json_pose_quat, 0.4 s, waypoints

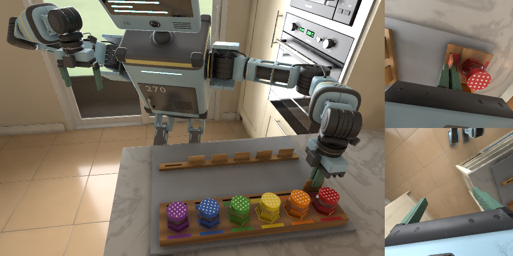R 360 -223 255, 0 0 -100, 0 100 0, 110. L 496 562 78, 0 0 -100, 95 31 0, 4. Base. Camera 1033 298 608, -80 -16 -58, -19 98 0
{"right": {"position": [0.360, -0.223, 0.255], "rotation": [0.000, 0.000, -1.000, 0.000], "gripper": 0.110}, "left": {"position": [0.496, 0.562, 0.078], "rotation": [0.001, 0.588, 0.809, 0.002], "gripper": 0.004}, "base": [0.000, 0.000, 0.000]}

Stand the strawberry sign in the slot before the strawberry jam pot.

{"left": {"position": [0.496, 0.561, 0.069], "rotation": [0.001, 0.588, 0.809, 0.003], "gripper": 0.000}}
